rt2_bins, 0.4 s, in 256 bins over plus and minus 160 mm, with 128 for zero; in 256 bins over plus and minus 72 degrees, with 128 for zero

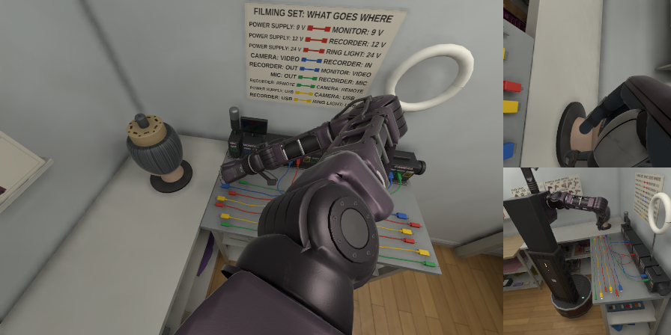R 364 -369 131, 58 -25 -77, 45 89 5, 11, tips 13 23 105, 13 56 106, 6 37 62, -8 34 55, -18 33 50. Base. Head -59 52. Camera 87 -69 697, 31 -53 -79, -86 -51 0

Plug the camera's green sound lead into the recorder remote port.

0 128 126 128 130 129 124 219 128 128 128 128 128 128 128 128 128 128 128 128 128 128 128 128 128 128 128 128
